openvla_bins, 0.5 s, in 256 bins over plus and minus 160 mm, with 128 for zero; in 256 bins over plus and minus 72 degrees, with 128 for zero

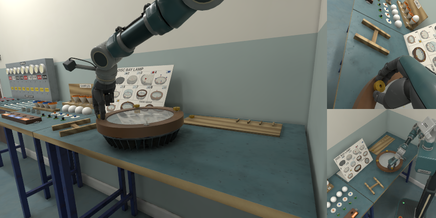R -217 21 670, 4 98 20, -49 -15 86, 18, tips 15 31 124, 23 64 125, 6 64 125, -10 43 56, -22 42 51. Base. Camera 249, -5 -98 -21

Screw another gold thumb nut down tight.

128 128 128 131 202 143 8 128 128 128 128 128 128 128 128 128 128 128 128 128 128 128 128 128 128
